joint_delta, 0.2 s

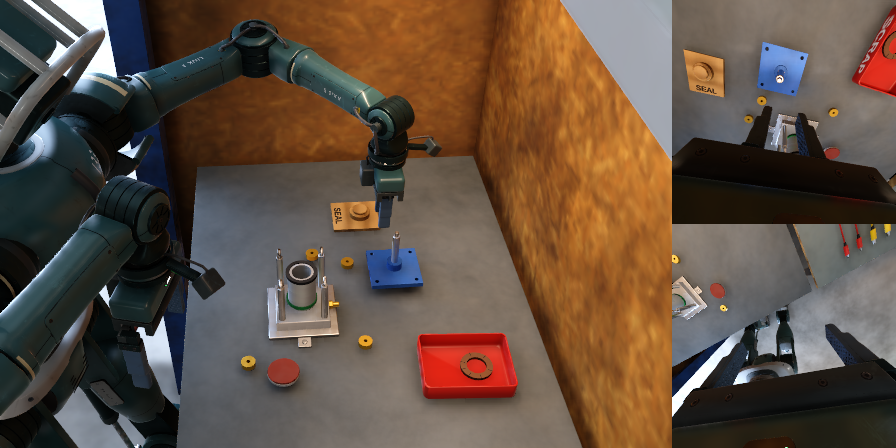R joints 132 53 -95 125 -53 98 -106, 299 -186 366, 0 0 -100, 0 -100 0, 110. L joints 100 51 -104 84 -83 85 -133, 519 321 182, -1 0 -100, 27 -96 0, 34. Torso joints 448. Base. Camera 610 -768 1105, -12 74 -66, 98 17 2

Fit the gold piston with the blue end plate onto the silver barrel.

L465474498413492474440500 B500500500
